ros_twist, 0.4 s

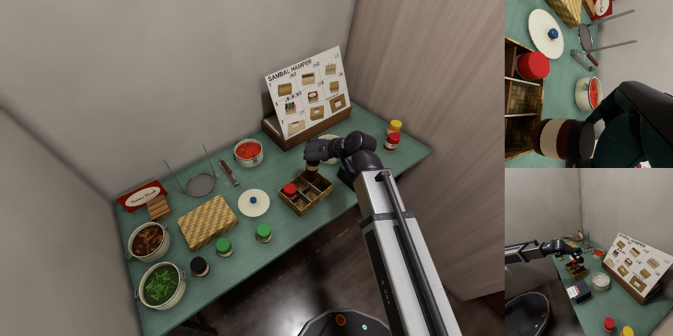R 600 -411 174, 33 -45 -83, 80 59 0, 23, tips 15 15 122, 15 74 123, 7 33 70, -8 28 65, -17 31 57. Base. Camera 320 120 847, 49 -40 -77, -72 -68 -11

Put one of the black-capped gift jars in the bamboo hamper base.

twist: {linear: {x: 0.001, y: 0.000, z: -0.053}, angular: {x: 0.00, y: 0.02, z: 0.02}}
gripper: {position: 0.008}
thumb: {thumb_x: 0.000, thumb_y: 0.000, thumb_z: 0.000}
index: {index_x: 0.000, index_y: 0.000, index_z: 0.000}
middle: {middle_x: 0.000, middle_y: 0.000, middle_z: 0.000}
ring: {ring_x: 0.000, ring_y: 0.000, ring_z: 0.000}
little: {little_x: 0.000, little_y: 0.000, little_z: 0.000}
cmd_vel: {linear: {x: 0.000, y: 0.000}, angular: {z: 0.000}}
